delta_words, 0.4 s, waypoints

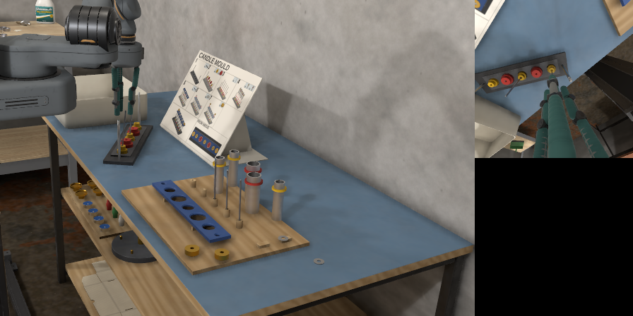R -314 539 1725, -4 100 1, 46 3 -89, 30. Base. Camera 693, 2 37 93, 100 -5 0

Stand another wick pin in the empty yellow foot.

R right 33 up 25 near 37 tipaway 0 B500500500
